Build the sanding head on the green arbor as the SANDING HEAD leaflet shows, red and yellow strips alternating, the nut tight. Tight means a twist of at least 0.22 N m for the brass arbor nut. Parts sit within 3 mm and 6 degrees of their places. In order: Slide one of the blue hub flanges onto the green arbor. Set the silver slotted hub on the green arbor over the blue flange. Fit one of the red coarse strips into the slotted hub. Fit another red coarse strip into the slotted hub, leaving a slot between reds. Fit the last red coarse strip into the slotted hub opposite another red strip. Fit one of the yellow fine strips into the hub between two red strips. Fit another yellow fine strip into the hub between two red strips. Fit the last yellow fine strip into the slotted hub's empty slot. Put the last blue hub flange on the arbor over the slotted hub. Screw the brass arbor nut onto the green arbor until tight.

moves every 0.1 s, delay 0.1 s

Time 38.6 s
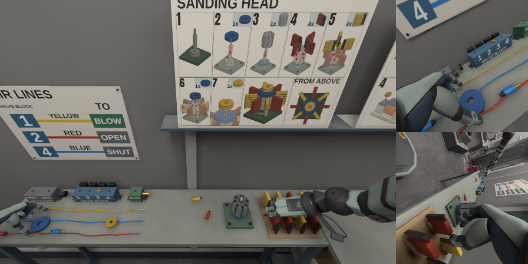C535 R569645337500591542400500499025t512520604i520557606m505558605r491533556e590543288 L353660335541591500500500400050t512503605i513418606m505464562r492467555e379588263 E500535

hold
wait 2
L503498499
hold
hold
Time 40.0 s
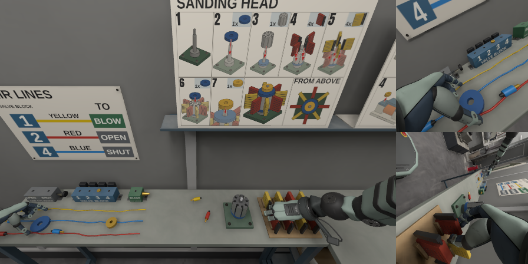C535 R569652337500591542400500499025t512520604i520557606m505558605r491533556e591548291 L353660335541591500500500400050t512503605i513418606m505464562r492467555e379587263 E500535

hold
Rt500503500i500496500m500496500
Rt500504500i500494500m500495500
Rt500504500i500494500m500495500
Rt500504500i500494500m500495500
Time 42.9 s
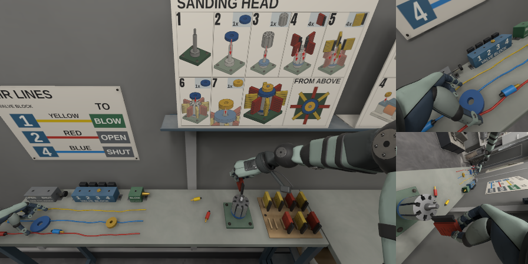C535 R538628359499591542400500497007t512527604i521546606m505548605r491535547e570538293 L354660335541591500500500400050t512503605i513418606m505464562r492467555e379587263 E500535

hold
R502500499
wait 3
R501500498499502501500
R500501497498505503500t504517494r500501500
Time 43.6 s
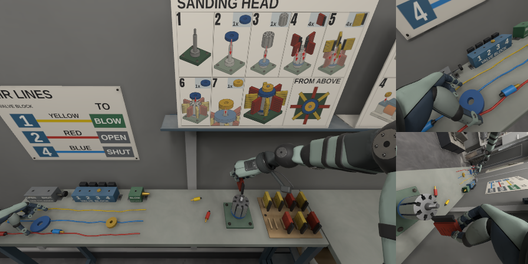C535 R539628359499591542400500497007t512527604i521546606m505548605r491535547e570538293 L354660335541591500500500400050t512503605i513418606m505464562r492467555e379587263 E500535

R500503497498506504500
R500504498498505503500
R500504498499503502500
R500504499
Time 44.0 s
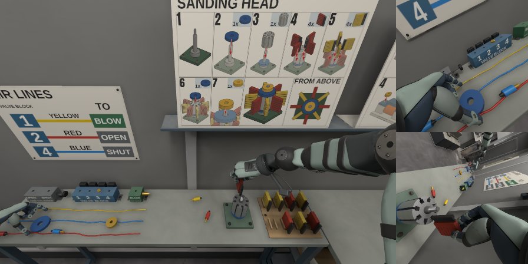C535 R538629359498592539400496504007t513527604i521546606m505548605r491536547e571539293 L354660335541591500500500400050t512503605i513418606m505464562r492467555e379587263 E500535

R501505499
R501505499
R501503499
R501501499
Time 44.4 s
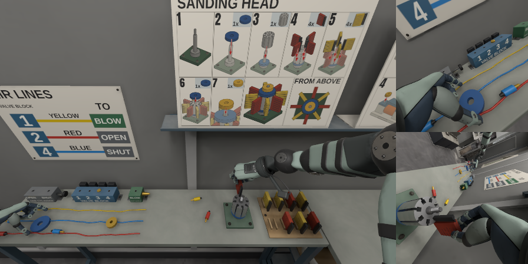C535 R538631359497592539400495505007t513527604i521546606m505548605r491536547e572540294 L354660335541591500500500400050t512503605i513418606m505464562r492467555e379587263 E500535

hold
hold
hold
R501504499500498499500
R500510499499497499500
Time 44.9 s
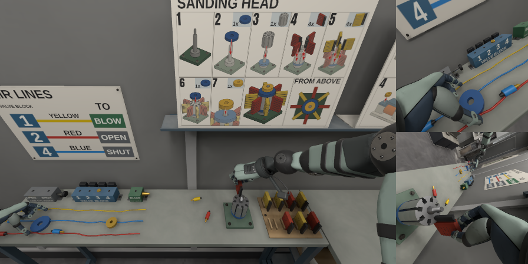C535 R538632359497592539400495505007t513527604i521546606m505548605r491536547e572540294 L354660335541591500500500400050t512503605i513418606m505464562r492467555e379587263 E500535

R500515499499498499500
R500517499
R501517499
R501515498
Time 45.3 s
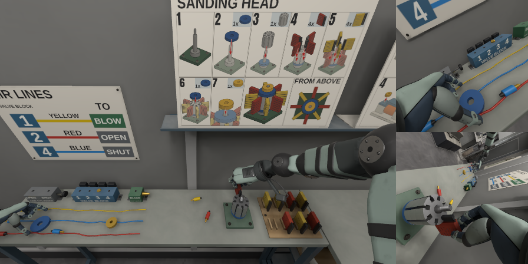C535 R538637359498592538400497502007t513527604i521546606m505548605r491536547e571544297 L354660335541591500500500400050t512503605i513418606m505464562r492467555e379587263 E500535

R501512498
R501508499
R501504499
hold
